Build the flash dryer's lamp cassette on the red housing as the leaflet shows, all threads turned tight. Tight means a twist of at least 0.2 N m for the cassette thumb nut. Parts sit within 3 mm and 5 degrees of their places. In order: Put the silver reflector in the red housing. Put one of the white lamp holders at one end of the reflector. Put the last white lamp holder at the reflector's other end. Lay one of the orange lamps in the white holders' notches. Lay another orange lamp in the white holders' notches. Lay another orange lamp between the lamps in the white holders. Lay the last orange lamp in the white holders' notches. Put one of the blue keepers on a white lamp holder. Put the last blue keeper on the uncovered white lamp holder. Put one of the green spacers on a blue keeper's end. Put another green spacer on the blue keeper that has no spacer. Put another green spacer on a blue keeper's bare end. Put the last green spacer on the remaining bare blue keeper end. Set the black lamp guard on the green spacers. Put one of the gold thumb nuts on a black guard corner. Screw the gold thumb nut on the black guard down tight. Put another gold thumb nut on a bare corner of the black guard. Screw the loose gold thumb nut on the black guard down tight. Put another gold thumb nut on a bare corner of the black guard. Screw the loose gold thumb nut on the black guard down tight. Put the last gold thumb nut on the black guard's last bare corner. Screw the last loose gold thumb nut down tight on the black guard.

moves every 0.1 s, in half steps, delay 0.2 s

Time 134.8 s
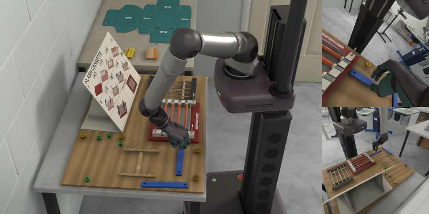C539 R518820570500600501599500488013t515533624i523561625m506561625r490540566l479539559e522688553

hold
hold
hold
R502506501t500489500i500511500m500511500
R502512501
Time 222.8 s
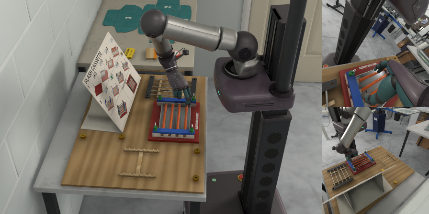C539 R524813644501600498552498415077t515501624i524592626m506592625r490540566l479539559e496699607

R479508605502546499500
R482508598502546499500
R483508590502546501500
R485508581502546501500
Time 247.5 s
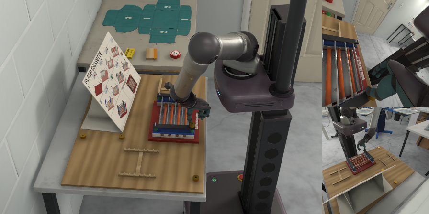C539 R539813605499600500578500563036t525522625i524572626m506572625r490540566l479539559e536686542

R500502471t490498500
R489502474t491494501
R480502481t493490502
R475502490t496488502
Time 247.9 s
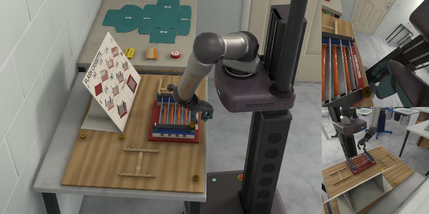C539 R542813601500600500578500563024t516533622i524572626m506572625r490540566l479539559e539686540

R471502500t499486502
R472502512t503486502
R479500520t506489502
R489500528t509494502
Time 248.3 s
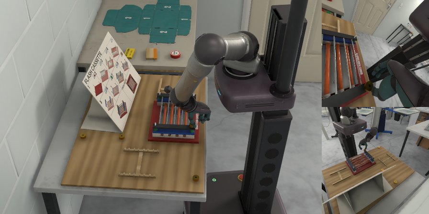C539 R538813599500600500577500563034t506524623i524572626m506572625r490540566l479539559e540686540

R502500531t509500501
R514500527t508504500
R522498521t504507500
R530498512t502510499
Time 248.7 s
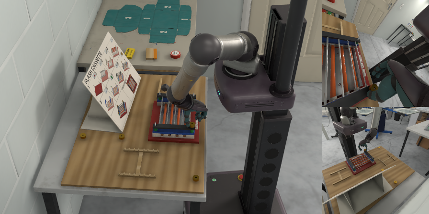C539 R536813603500600500577500563046t515512625i524572626m506572625r490540566l479539559e536687541

R532500502t498510499
R530500490t495511499
R526500480t493510499
R517500472
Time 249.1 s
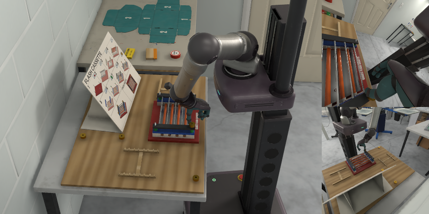C539 R539813605500600500578500563040t525518625i524572626m506572625r490540566l479539559e535687542

R504500468t489500500
R490502472t488495500
R477502477t489491501
R472502489t492488502
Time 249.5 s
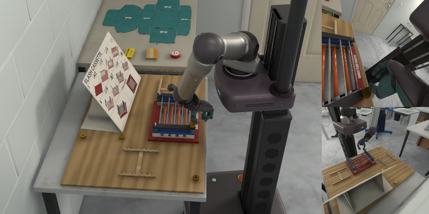C539 R542813601500600500578500563025t518533622i524572626m506572625r490540566l479539559e539686540

R469502500t497487502
R474502511t502488502
R479500522t506491501
R491500527t508496501
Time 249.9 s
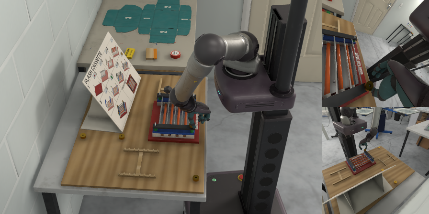C539 R538813599500600500577500563035t505523623i524572626m506572625r490540566l479539559e540686539

R502500531t510500501
R514500527t509505501
R523500523t508508500
R528498513t505512499
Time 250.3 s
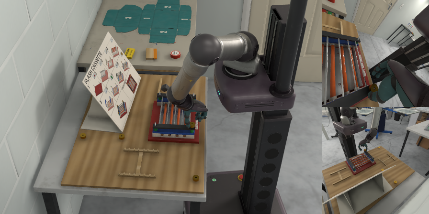C539 R536813603500600500577500563047t512511625i524572626m506572625r490540566l479539559e536687541

R532500502t501514499
R530498490t497514499
R526500480t494512499
R517500472t492507499
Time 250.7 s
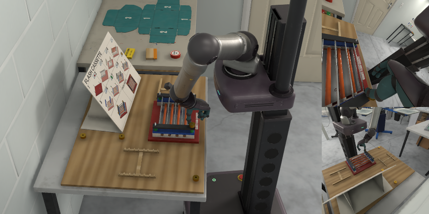C539 R539813605500600500578500563039t525518625i524572626m506572625r490540566l479539559e535687542

R504502470t490501500
R491502474t489496500
R480502479t490492501
R472502489t493488502
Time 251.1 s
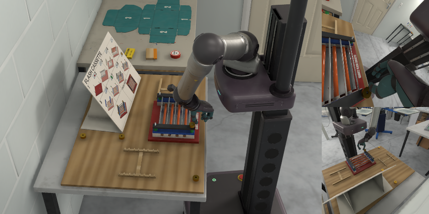C539 R542813601500600500578500563024t519534622i524572626m506572625r490540566l479539559e539686540

R469502500t497486502
R472502512t501485502
R479500520t505488502
R489500528t509493502
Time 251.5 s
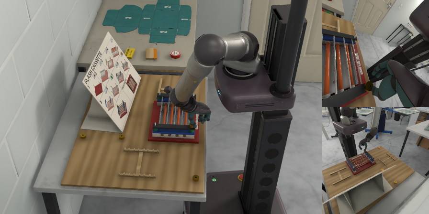C539 R538813599500600500577500563033t506525623i524572626m506572625r490540566l479539559e539686539

R500500531t510499501
R507500527t509504501
Rt507508500
Rt505511500
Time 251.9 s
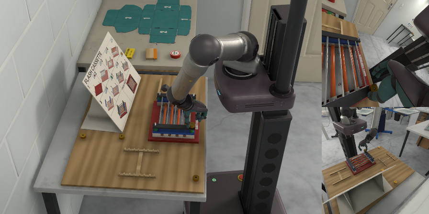C539 R536814603500600500577500563047t513511625i524572626m506572625r490540566l479539559e536687541

Rt502512499
Rt500511499
Rt497508499
Rt496505499
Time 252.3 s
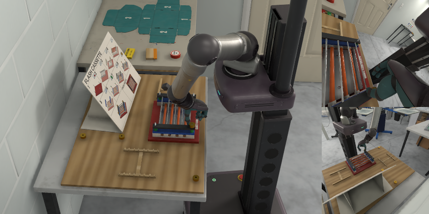C539 R536814604500600500578500563037t520520625i524572626m506572625r490540566l479539559e535687542

R507500502t495503499
R512500505t494502499
R516500506t494501499
R519498507t493502500
R518498503t492501500
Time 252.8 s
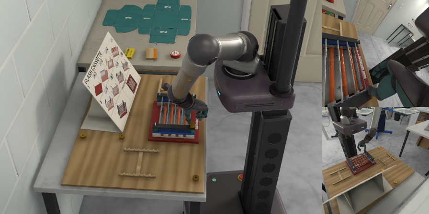C539 R537814605500600500578500563034t520524624i524572626m506572625r490540566l479539559e535687542

R518498499t491502500
R519500495t490501499
R519500493t490499499
R516500489t491496500
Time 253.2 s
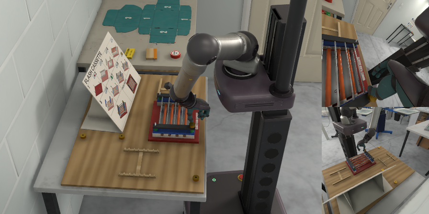C539 R539814606500600500578500563033t519525624i524572626m506572625r490540566l479539559e535687542

R511500489t494494500
R506500486t496492501
R504502486t498492501
R504502484t500492501
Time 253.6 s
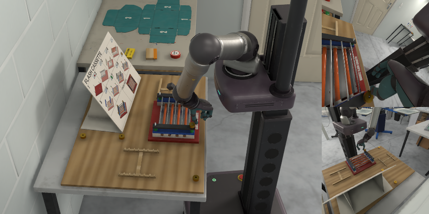C539 R542813604500600500578500563030t511528623i524572626m506572625r490540566l479539559e536687541

R500502485t501491501
R496500487t502491501
R492500486t503492501
R492500486t504493501
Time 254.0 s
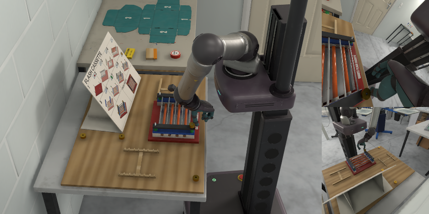C539 R543813602500600500578500563034t510524624i524572626m506572625r490540566l479539559e538686540

R489500489t505494501
R487500491t505495501
R484500494t505496501
R484500496t506497501
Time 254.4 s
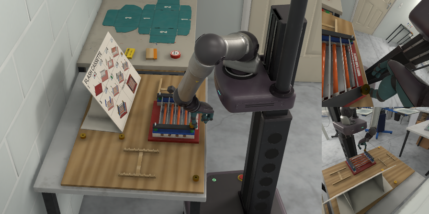C539 R542813599501600500577500563038t512520624i524572626m506572625r490540566l479539559e540686539

R483500498t506499500
R484500502t506500500
R485500506t505502500
R488500510t503504500
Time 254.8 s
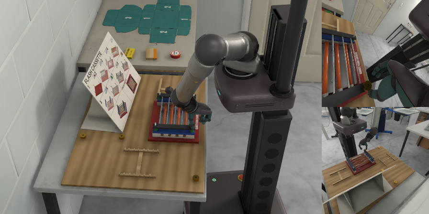C539 R539814598500600500577500563041t514516625i524572626m506572625r490540566l479539559e540686539

R489500511t503505500
R491500513t502506499
R494500514t501507499
R496500516t500507499
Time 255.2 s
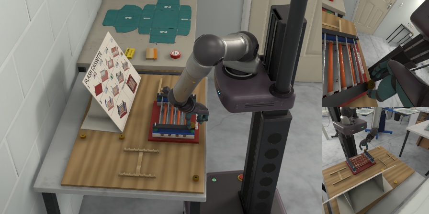C539 R536814599500600500577500563041t517516625i524572626m506572625r490540566l479539559e539687539

R498498517t500507499
R500498516t500508499
R505498517t500509499
R507498517
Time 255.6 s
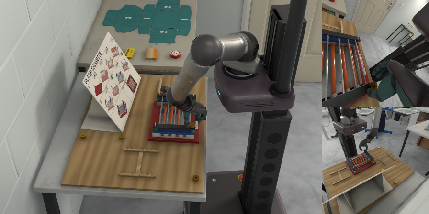C539 R535814601500600500577500563040t516518625i524572626m506572625r490540566l479539559e537687540

R511498518t500510499
R513498517t499511498
R516500514
R518500512t498511498
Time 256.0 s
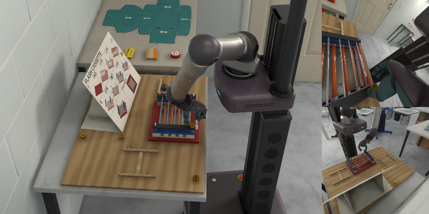C539 R535814603500600500577500563039t517518625i524572626m506572625r490540566l479539559e536687541

R521498509t496511498
R518498505
R517500502t495502500
R516500498t495498500
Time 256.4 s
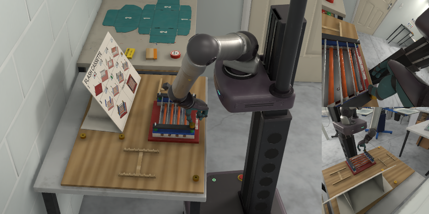C539 R537814605500600500578500563030t519528623i524572626m506572625r490540566l479539559e535687542

R515500496t497496501
R515500496t498494501
R515500494t498493501
R512500490t498492501
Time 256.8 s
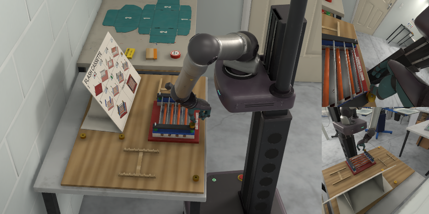C539 R540814605500600500578500563027t514530623i524572626m506572625r490540566l479539559e535687542

R507500488t498491501
R504500486t499491501
R504502486t499490501
R500502485t499489502
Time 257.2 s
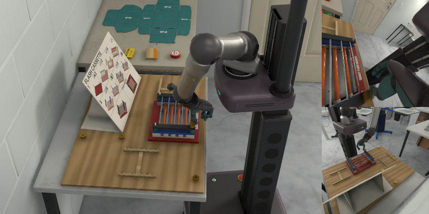C539 R542813604500600500578500563030t514527623i524572626m506572625r490540566l479539559e537686541

R496502485t498488502
R491502484t498487502
R489502482t498486501
R487502485t499485501
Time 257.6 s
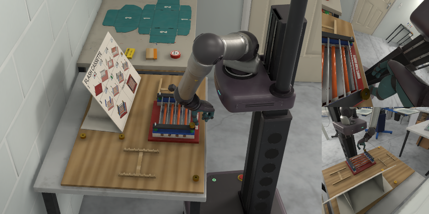C539 R543813602500600500578500563031t515527624i524572626m506572625r490540566l479539559e539686540

R502500506500500500500t499484501
Rt502490501
Rt503496500
Rt505502500
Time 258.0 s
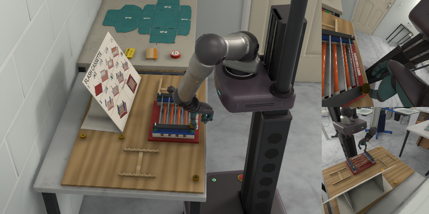C539 R542814599500600500577500563042t511515625i524572626m506572625r490540566l479539559e540686539

Rt506505500
Rt507508500
R501498498t508510500
R502500483t508510500
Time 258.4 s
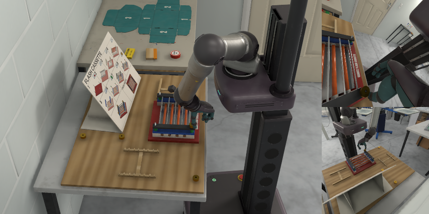C539 R543813601501600500577499563046t510511625i524572626m506572625r490540566l479539559e539686540

R496500472t508508500
R486500471t506506500
R476500480
R468500490
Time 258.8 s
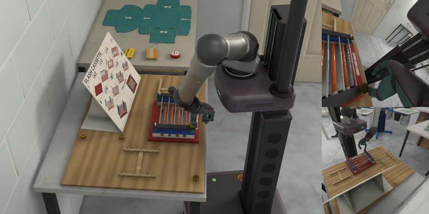C539 R542813598501600500578499563035t518523624i524572626m506572625r490540566l479539559e541686539

R465502501t500499500
R466502513t498498500
R471502516t497498500
R483500513t497498500
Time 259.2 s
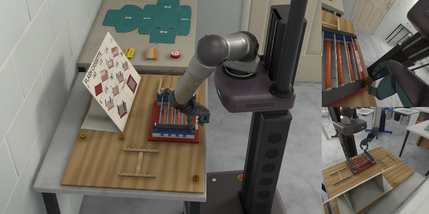C539 R537814596501600500578499563034t519524625i524572626m506572625r490540566l479539559e542686538

hold
hold
Rt499500500
hold
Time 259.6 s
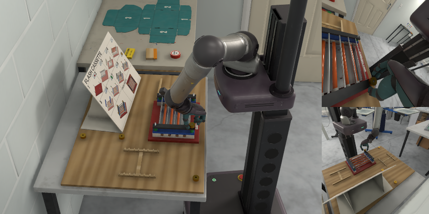C539 R534814598501600500578499563036t516522624i524572626m506572625r490540566l479539559e539687539

Rt499505500i500494500m500495500
hold
R501498502t500505500i500493500m500495500
Rt500505500i500493500m500495500
Rt500505500i500493500m500495500
Rt500500499i500498499m500495500
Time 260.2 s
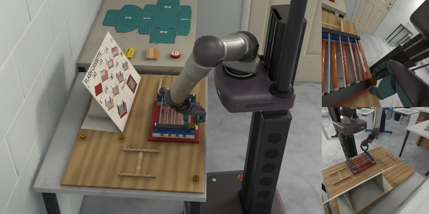C539 R534814598501600500578499563026t515527624i524566626m506567625r490540566l479539559e539687539

Rt500499500m500495500
Rm500495500
R501500502t501511497i498492498m500496498r500500499
Rt502522493i498487496m499492495r500500497l500500497
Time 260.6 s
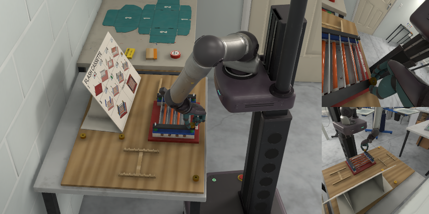C539 R534814598501600500578499563021t515527624i524563626m506562626r490540566l479539559e539687539

Rt504531487i497483494m499487492
Rt503525491i498485495m499489495r500500497
Rt503521493i497486496m500491496r500500497l501501498
Rl501501498
Rr500500497l501501498
